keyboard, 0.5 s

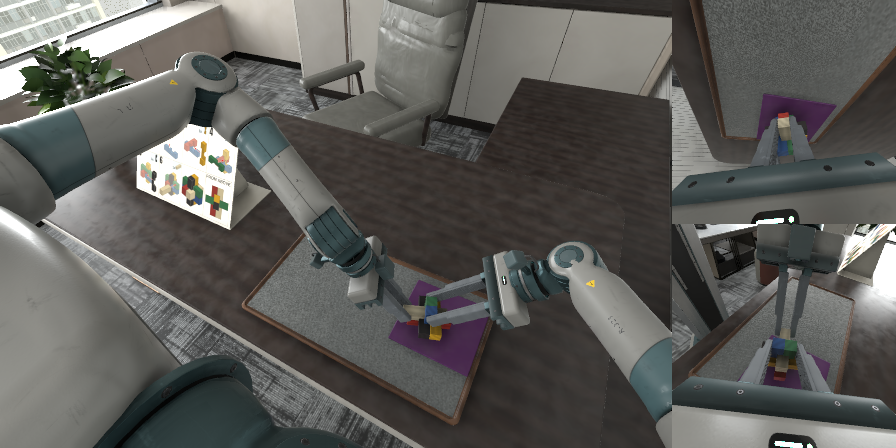R 148 656 390, -78 62 13, 16 0 99, 43. L 89 673 399, 50 86 -8, 16 0 99, 20. Base. Camera 746, -5 72 70, 100 8 0

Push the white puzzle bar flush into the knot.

R> x4 L> d9 s1 x20
